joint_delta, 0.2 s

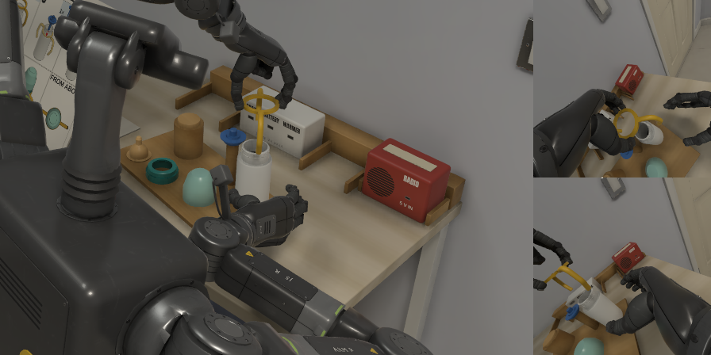R joints 70 10 -88 124 -13 -95 156, 446 129 105, 51 80 -31, 84 -54 0, 77, tips 15 1 125, 21 93 126, 4 93 125, -12 94 122, -28 95 107. L joints -17 133 41 111 111 -48 28, 497 207 224, -1 -1 -100, -92 38 0, 55, tips 15 -12 124, 24 -82 125, 6 -82 125, -10 -43 56, -22 -42 51. Torso joints 179. Base. Camera -353 -722 957, 56 59 -57, 76 -65 7

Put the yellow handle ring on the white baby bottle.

R500500500499500500500501t500500500m500500500r500500500l500501500 L496477464552420560553485t500484498i499508499m500508499r500501500l500500500 B500500500
